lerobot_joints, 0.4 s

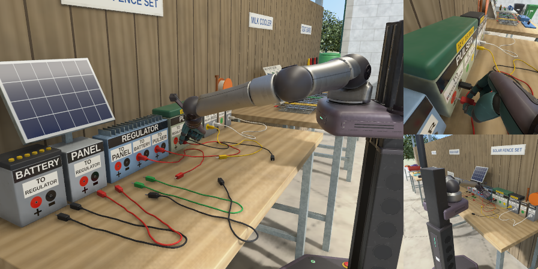R joints -52 92 -73 77 40 50 122, 654 -13 57, 51 -19 -84, -36 -93 0, 3, tips 16 35 124, 16 59 125, 7 45 62, -10 43 56, -22 42 51. Torso joints 744. Base. Camera 356 1156 425, 18 -94 -27, -98 -19 0
{"j1.pos": -52.5, "j2.pos": 92.3, "j3.pos": -73.3, "j4.pos": 77.4, "j5.pos": 40.2, "j6.pos": 49.7, "j7.pos": 122.0, "grip.pos": 3, "thumb_x.pos": 16.1, "thumb_y.pos": 34.6, "thumb_z.pos": 124.0, "index_x.pos": 15.7, "index_y.pos": 59.3, "index_z.pos": 125.1, "middle_x.pos": 6.6, "middle_y.pos": 45.1, "middle_z.pos": 62.5, "ring_x.pos": -10.2, "ring_y.pos": 42.9, "ring_z.pos": 55.7, "little_x.pos": -22.1, "little_y.pos": 42.2, "little_z.pos": 51.0, "t1.pos": 743.9, "forward.pos": 0.0, "left.pos": 0.0, "turn_left.pos": 0.0}

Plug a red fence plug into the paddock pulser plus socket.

{"j1.pos": -50.7, "j2.pos": 92.3, "j3.pos": -73.4, "j4.pos": 75.2, "j5.pos": 39.8, "j6.pos": 50.5, "j7.pos": 121.7, "grip.pos": 0, "thumb_x.pos": 17.9, "thumb_y.pos": 41.4, "thumb_z.pos": 121.9, "index_x.pos": 16.8, "index_y.pos": 51.8, "index_z.pos": 122.8, "middle_x.pos": 6.5, "middle_y.pos": 45.2, "middle_z.pos": 62.5, "ring_x.pos": -10.4, "ring_y.pos": 43.3, "ring_z.pos": 56.0, "little_x.pos": -21.5, "little_y.pos": 41.4, "little_z.pos": 50.6, "t1.pos": 743.9, "forward.pos": 0.0, "left.pos": 0.0, "turn_left.pos": 0.0}
